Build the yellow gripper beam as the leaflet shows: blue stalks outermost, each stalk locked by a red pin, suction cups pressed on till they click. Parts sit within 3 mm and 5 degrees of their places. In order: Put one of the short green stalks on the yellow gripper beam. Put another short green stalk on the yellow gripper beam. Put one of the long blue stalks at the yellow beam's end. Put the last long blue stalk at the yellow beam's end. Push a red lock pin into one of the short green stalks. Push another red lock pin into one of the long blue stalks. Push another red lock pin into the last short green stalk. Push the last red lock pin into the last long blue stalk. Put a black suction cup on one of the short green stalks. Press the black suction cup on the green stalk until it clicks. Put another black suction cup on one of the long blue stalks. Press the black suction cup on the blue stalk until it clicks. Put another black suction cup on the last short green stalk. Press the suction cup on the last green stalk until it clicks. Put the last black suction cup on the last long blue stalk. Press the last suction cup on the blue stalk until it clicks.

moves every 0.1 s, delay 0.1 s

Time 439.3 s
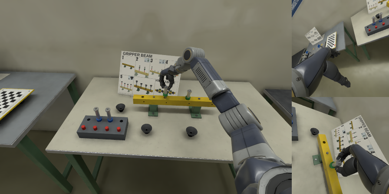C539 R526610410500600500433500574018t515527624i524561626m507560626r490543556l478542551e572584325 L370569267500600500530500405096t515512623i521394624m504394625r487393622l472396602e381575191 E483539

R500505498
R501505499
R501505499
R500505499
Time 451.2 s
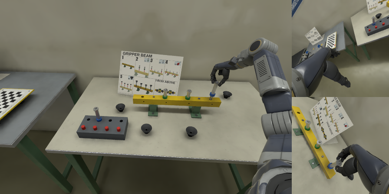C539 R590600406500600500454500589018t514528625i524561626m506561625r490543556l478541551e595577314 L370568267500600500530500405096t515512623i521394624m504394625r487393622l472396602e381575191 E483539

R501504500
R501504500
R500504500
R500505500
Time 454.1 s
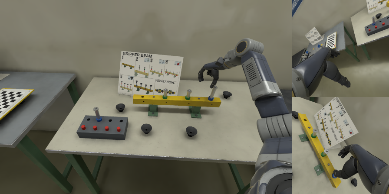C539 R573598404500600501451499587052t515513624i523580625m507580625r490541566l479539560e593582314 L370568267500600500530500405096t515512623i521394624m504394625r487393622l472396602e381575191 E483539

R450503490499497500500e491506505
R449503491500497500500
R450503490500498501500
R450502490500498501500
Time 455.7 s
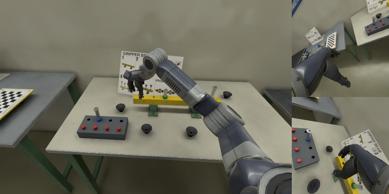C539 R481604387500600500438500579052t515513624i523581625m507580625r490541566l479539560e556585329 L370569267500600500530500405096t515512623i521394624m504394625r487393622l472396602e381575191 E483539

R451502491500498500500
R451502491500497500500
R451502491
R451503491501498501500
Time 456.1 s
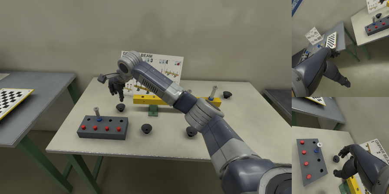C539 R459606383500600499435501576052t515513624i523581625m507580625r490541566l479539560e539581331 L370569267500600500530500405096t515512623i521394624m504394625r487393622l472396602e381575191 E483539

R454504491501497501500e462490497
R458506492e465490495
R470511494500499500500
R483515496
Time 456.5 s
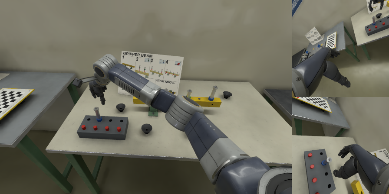C539 R438608380500600499433501574052t515513624i523581625m507580625r490541566l479539560e524578328 L370569267500600500530500405096t515512623i521394624m504394625r487393622l472396602e382575191 E483539

R494510498
R500503499501500501500
hold
hold
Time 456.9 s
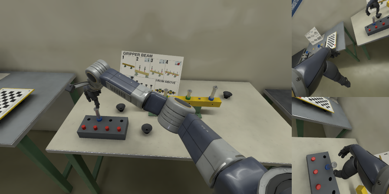C539 R435612379500600500433500574052t515513624i523581625m507580625r490541566l479539560e523579328 L370568267500600500530500405096t515512623i521394624m504394625r487393622l472396602e381575191 E483539

hold
hold
R503500499
hold
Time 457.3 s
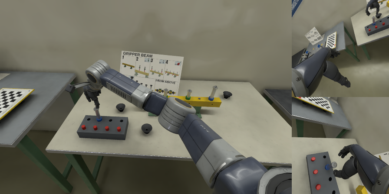C539 R435612379500600500433500574052t515513624i523581625m507580625r490541566l479539560e523579328 L370569267500600500530500405096t515512623i521394624m504394625r487393622l472396602e382575191 E483539

hold
hold
hold
R501506500t500505500i500495500m500495500
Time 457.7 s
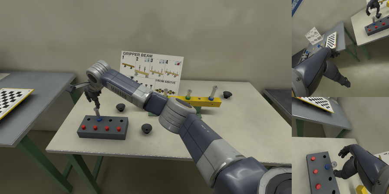C539 R436612379500600500433500574052t515513624i523581625m507580625r490541566l479539560e523579328 L370568267500600500530500405096t515512623i521394624m504394625r487393622l472396602e381575191 E483539

R501513500
R502515500500499500500t500505500i500495500m500495500
R502514499t500504500i500496500m500495500
R502513499t500504500i500496500m500496500
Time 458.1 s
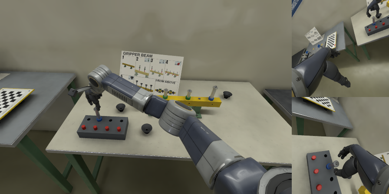C539 R436618379500600500432500574040t515519625i523574625m507574625r490541566l479539560e524582327 L370568267500600500530500405096t515512623i521394624m504394625r487393622l472396602e381575191 E483539

R501510499t500504500i500496500m500495500
R501505499t500504500i500496500m500496500
R501502499t500504500i500496500m500496500
Rt500505500i500496500m500496500
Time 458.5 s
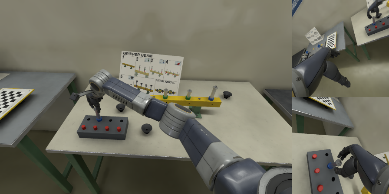C539 R436622379500600500432500574030t515524625i523569625m507568625r490541566l479539560e524584327 L370568267500600500530500405096t515512623i521394624m504394625r487393622l472396602e381575191 E483539

Rt500505500i500496500m500496500
Rt500505500i500496500m500496500
Rt500505500i500496500m500496500
Rt499500500i500495500m500495500
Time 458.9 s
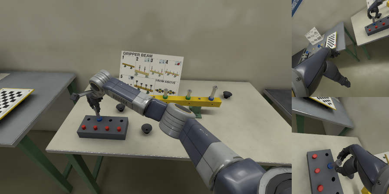C539 R436622379500600500432500574021t515528625i523565625m507564625r490541566l479539560e524584327 L370568267500600500530500405096t515512623i521394624m504394625r487393622l472396602e381575191 E483539

Rt500504499i500499500m500499500
Rt501512497i500497499m500497499r500500498l500500498
Rt502519494i499495498m499495497r500500497l501500497
R502497499t502518494i499492497m499493496
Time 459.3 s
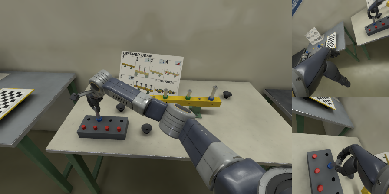C539 R436622379500600500432500574019t516530624i524565626m506563625r490541564l479539558e524584327 L370568267500600500530500405096t515512623i521394624m504394625r487393622l472396602e381575191 E483539

R502488499t501518495i499490497m499491496r500500497l501501497
R501478499t501516495m500491497r500500497
R502473500i498490497l500500498
R505472501t501517495r500500497l500500498
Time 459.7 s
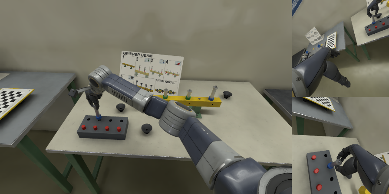C539 R436614379500600500432500574018t516530624i524564625m506563625r490541561l479540555e523581327 L370568267500600500530500405096t515512623i521394624m504394625r487393622l472396602e381575191 E483539

R516474507e508487505
R529477514r500501497l500501498e517490507
R539481520e523494507
R544484522e525496506
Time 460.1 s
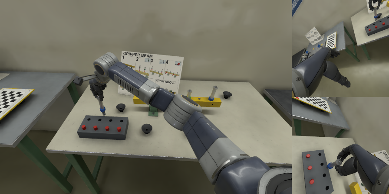C539 R447605385500600500432500574018t516530624i524564625m506562625r491541558l479541553e531577330 L370569267500600500530500405096t515512623i521394624m504394625r487393622l472396602e382575191 E483539

R545484523r499501498l500501498e525495505
R545484523e524493504
R546484523
R546484523
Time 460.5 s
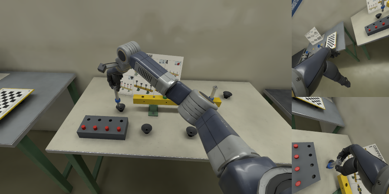C539 R466598396500600500432500574018t516530624i524564625m506562625r490542556l478542551e542575332 L370569267500600500530500405096t515512623i521394624m504394625r487393622l472396602e381575191 E483539

R546485523
R545484523
R543486522
R540491519
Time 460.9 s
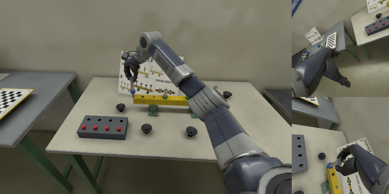C539 R485592407500600500432500574018t516530624i524564625m506562625r490542556l478542551e548571333 L370569267500600500530500405096t515512623i521394624m504394625r487393622l472396602e381575191 E483539

R530501514
R517509508
R508508503
hold
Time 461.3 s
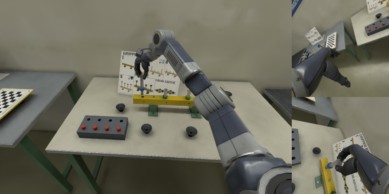C539 R494594411500600500432500574018t516530624i524564625m506562625r490542556l478542551e551571333 L370569267500600500530500405096t515512623i521394624m504394625r487393622l472396602e381575191 E483539

hold
hold
hold
hold
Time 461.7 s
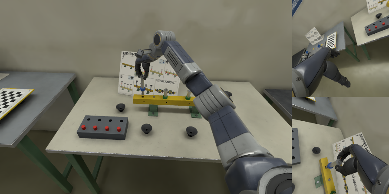C539 R494594411500600500432500574018t516530624i524564625m506562625r490542556l478542551e551571333 L370569267500600500530500405096t515512623i521394624m504394625r487393622l472396602e381575191 E483539

R501500499
R500502498
R500503498e502500499
R501503498
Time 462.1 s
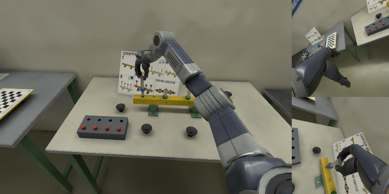C539 R493595411500600500432500574018t516530624i524564625m506562625r490542556l478542551e552572333 L370569267500600500530500405096t515512623i521394624m504394625r487393622l472396602e381575191 E483539

R501503499
R501504499
R501503499
R501503500
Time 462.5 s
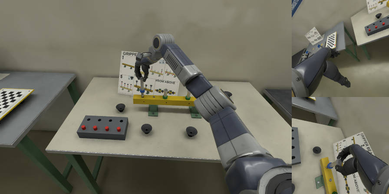C539 R493597411500600500432500574018t516530624i524564625m506562625r490542556l478542551e552573332 L370569267500600500530500405096t515512623i521394624m504394625r487393622l472396602e381575191 E483539

R502504500
R501505499
R501505499
R502504499
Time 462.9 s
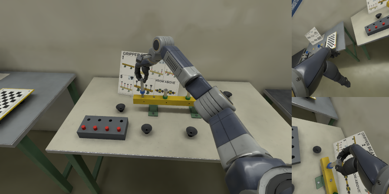C539 R493600411500600500432500574018t516530624i524564625m506562625r490542556l478542551e552574332 L370569267500600500530500405096t515512623i521394624m504394625r487393622l472396602e381575191 E483539

R502504499
R502504498
R502504498t500517495r500501500
R502505499
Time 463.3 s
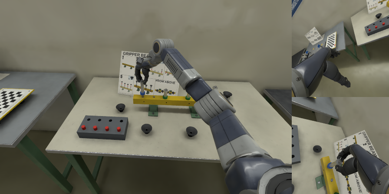C539 R493602411500600500432500574018t515530624i524564625m506562625r490542556l478542551e553576332 L370569267500600500530500405096t515512623i521394624m504394625r487393622l472396602e381575191 E483539

R502505499
R502505499
R501504499
R501504498
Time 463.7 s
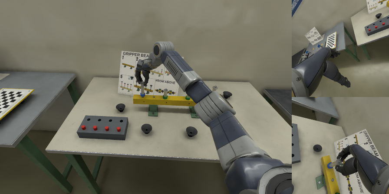C539 R494605411500600500432500574018t515530624i524564625m506562625r490543556l478542551e553577332 L370569267500600500530500405096t515512623i521394624m504394625r487393622l472396602e381575191 E483539

R501505498
R501505499
R501504499
hold
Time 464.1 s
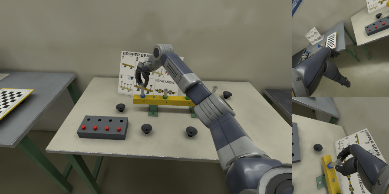C539 R494607411500600500432500574018t515530624i524564625m506562625r490543556l478542551e553579331 L370569267500600500530500405096t515512623i521394624m504394625r487393622l472396602e381575191 E483539

hold
R501499499t501514496i499492498m500493497
Rt500505499i500497499m500497499
R501498499t500499500i500501500m500501500
Rt500498500i500502500m500502500
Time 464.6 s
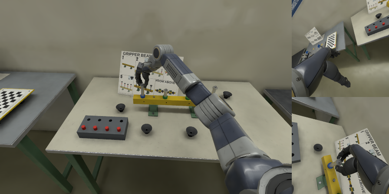C539 R494607411500600500432500574020t515528625i524565625m506563625r490543556l478542551e553579331 L370569267500600500530500405096t515512623i521394624m504394625r487393622l472396602e381575191 E483539

Rt500498500i500503500m500503500
R501498499t500497500i500504500m500504500
R501497499t500490500i500510500m500511500r500498503l500499501
R501495499i500508500r500498506l500498505
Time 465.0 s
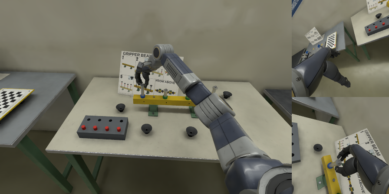C539 R494606411500600500432500574031t515524625i524571625m506569625r490542557l478541551e553578331 L370569267500600500530500405096t515512623i521394624m504394625r487393622l472396602e381575191 E483539

R501489499t500494500r500499504l500499504
R500485497r500500502l500500504
R494489486r500500502l501499504
R487497475
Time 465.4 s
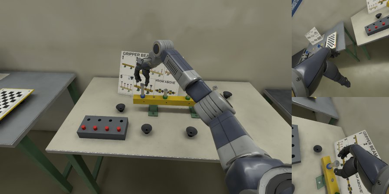C539 R492601409500600500432500574043t515518625i524576625m506576625r490541561l478540557e553577332 L370569267500600500530500405096t515512623i521394624m504394625r487393622l472396602e381575191 E483539

R482508467r500500502l501499503e509517495
R478517463r500500502e508520494
R478521462r500500502e505522493
R477521462r500500502e501521493
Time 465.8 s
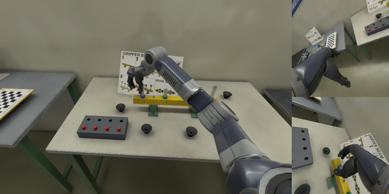C539 R484606396500600500432500574043t515518625i524576625m506576625r490541564l479539559e556583330 L370569267500600500530500405096t515512623i521394624m504394625r487393622l472396602e381575191 E483539

R478520462e499519493
R478520462e497518493
R478521462e495518493
R478521462e494517493
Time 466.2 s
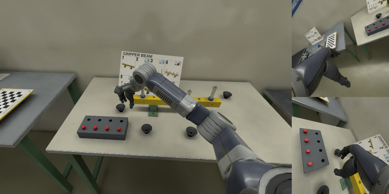C539 R473617377500600500432500574043t515518625i524576625m506576625r490541565l479539560e556595326 L370569267500600500530500405096t515512623i521394624m504394625r487393622l472396602e381575191 E483539

R479521465e493515494
R482521469
R488522478
R494520488
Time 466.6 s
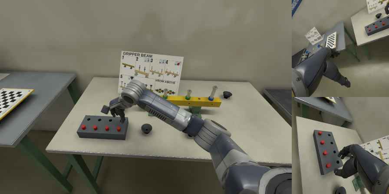C539 R465627364500600500432500574043t515518625i524576625m506576625r490541566l479539560e554601323 L370569267500600500530500405096t515512623i521394624m504394625r487393622l472396602e381575191 E483539

R498512495
hold
hold
hold
R503506498500501500500t500506500i500495500m500495500
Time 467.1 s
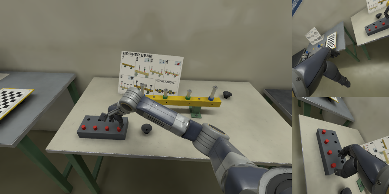C539 R464630363500600500432500574043t515518625i524576625m506576625r490541566l479539560e554603322 L370569267500600500530500405096t515512623i521394624m504394625r487393622l472396602e381575191 E483539

R503513496
R503515497t500506500i500495500m500495500
R502514498t500505500i500495500m500495500
R502513499t500505500i500495500m500495500
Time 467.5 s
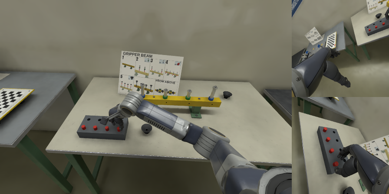C539 R465635362500600500433500574031t515524625i524570625m506570625r490541566l479539560e555606319 L370569267500600500530500405096t515512623i521394624m504394625r487393622l472396602e381575191 E483539

R502511500t500505500i500495500m500495500
R501506499t500506500i500495500m500495500
R501502499t500505500i500495500m500495500
Rt500506500i500495500m500495500
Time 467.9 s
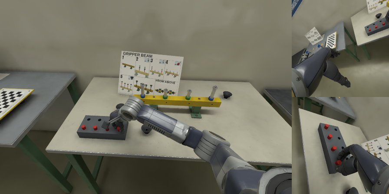C539 R465639362500600500433500574018t515531625i524563625m506563625r490541566l479539560e555608318 L370569267500600500530500405096t515512623i521394624m504394625r487393622l472396602e381575191 E483539

Rt500506500i500495500m500495500
Rt500502500i500495500m500495500
Rt500506498i499498499m500498499
Rt501513495i498496498m500496497r500500498l500501498
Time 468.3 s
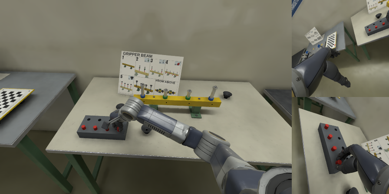C539 R465639362500600500433500574012t515532626i524559626m506559626r490541566l479539560e555608318 L370569267500600500530500405096t515512623i521394624m504394625r487393622l472396602e381575191 E483539

Rt502520493i498494497m500493496r500500497l501500497
Ri499492497r500500497l501500497
Rt502516494i499491497m499492496r500500497l501500497
R501497500r500500497
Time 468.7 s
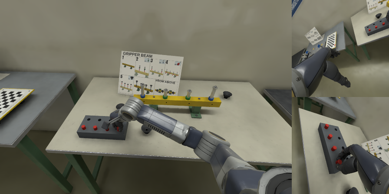C539 R465639362500600500433500574010t515535624i524560625m507560625r490541562l479539557e555608318 L370569267500600500530500405096t515512623i521394624m504394625r487393622l472396602e381575191 E483539

R501488500r500500497l500500498
R501478500t501516494r500500497l500500498e500488508
R501474499e499485510
R503474499500499499500r500501498l500501498
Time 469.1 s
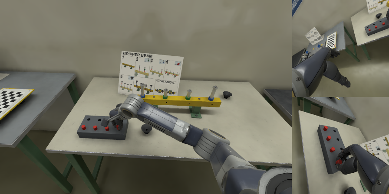C539 R465635362500600500433500574009t515535624i524560625m506560625r490540559l479539554e555606320 L370569267500600500530500405096t515512623i521394624m504394625r487393622l472396602e381575191 E483539

R511477500502496496500
R522481501504492492500
R533490502505487487500r499501499l500501499
R541499503506484484500
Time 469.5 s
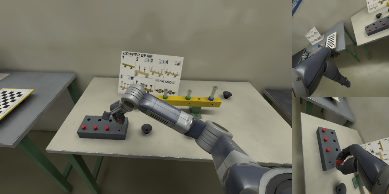C539 R472624363509600505427503568009t515535624i524560625m505560625r490541557l479540552e559599323 L370569267500600500530500405096t515512623i521394624m504394625r487393622l472396602e381575191 E483539

R544503503507483483500e526489499
R544504502508482482500r500501499l500501499e528488498
R545504502508483482500
R545504502507483482500
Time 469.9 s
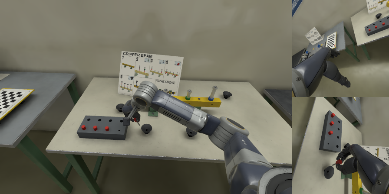C539 R491626365531593522414518548009t515535624i524560625m505560625r490542556l478542551e571595322 L370569267500600500530500405096t515512623i521394624m504394625r487393622l472396602e381575191 E483539

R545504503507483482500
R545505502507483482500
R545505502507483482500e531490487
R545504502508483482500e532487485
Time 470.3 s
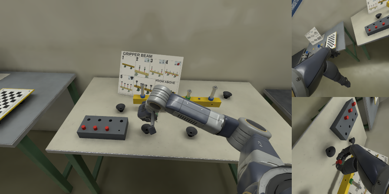C539 R511627367546578542412538528009t515535624i524560625m505560625r490543556l478542551e584591317 L370569267500600500530500405096t515512623i521394624m504394625r487393622l472396602e381575191 E483539

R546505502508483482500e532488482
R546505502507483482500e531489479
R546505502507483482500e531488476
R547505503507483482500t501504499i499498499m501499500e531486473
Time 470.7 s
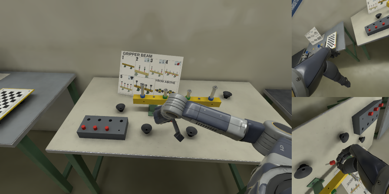C539 R531629370551558563420559511000t516546620i523555624m505554622r490543556l478542551e598586307 L370569267500600500530500405096t515512623i521394624m504394625r487393622l472396602e381575191 E483539

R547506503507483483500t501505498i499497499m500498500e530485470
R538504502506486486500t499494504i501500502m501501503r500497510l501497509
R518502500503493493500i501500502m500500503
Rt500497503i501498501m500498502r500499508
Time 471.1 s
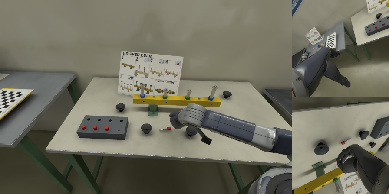C539 R549630372547539579434575502000t515543623i524555625m506554624r490540561l479539556e608581298 L370568267500600500530500405096t515512623i521394624m504394625r487393622l472396602e381575192 E483539

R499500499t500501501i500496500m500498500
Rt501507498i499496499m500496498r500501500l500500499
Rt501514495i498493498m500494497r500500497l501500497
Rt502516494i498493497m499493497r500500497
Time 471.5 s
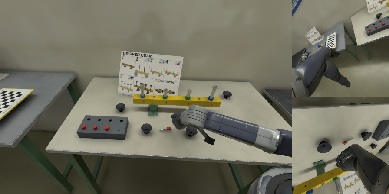C539 R549630372546539579434575501000t515543624i524552625m506552625r490541566l479539559e608581298 L370568267500600500530500405096t515512623i521394624m504394625r487393622l472396602e381575191 E483539

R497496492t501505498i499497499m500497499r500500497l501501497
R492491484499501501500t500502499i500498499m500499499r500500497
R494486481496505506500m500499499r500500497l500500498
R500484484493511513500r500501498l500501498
